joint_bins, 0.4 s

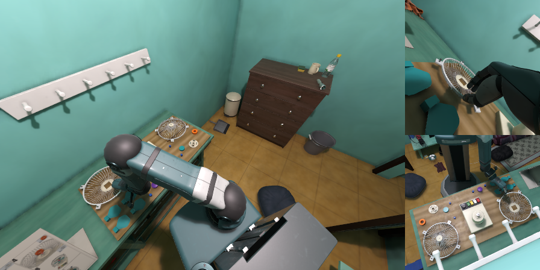R joints -41 58 115 -55 0, 489 388 862, 32 28 -91, 69 59 42, 16, tips 15 31 124, 21 62 125, 4 63 126. Torso joints 718. Base. Camera 5 132 1666, 54 -35 -77, -54 -84 0

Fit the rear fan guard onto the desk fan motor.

127 143 113 128 128 40 128 129 128 128 128 128 128 127 128 128 128 128 128
